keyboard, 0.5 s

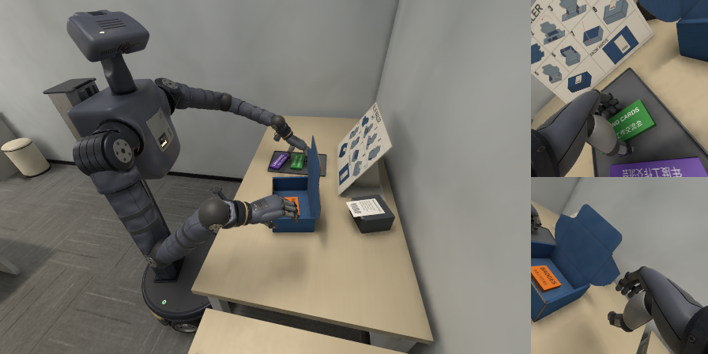R 19 527 470, 44 88 18, 81 -47 35, 42, tips 14 18 124, 21 75 125, 4 75 125, -13 75 122, -27 77 109. L 128 696 1013, 0 100 -1, -96 0 26, 70, tips 15 -4 125, 21 -89 126, 4 -89 126, -13 -90 122, -27 -91 109. Base. Camera 721, -4 62 79, 100 6 0

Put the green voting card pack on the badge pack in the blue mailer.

R> x1 L> d1 f5
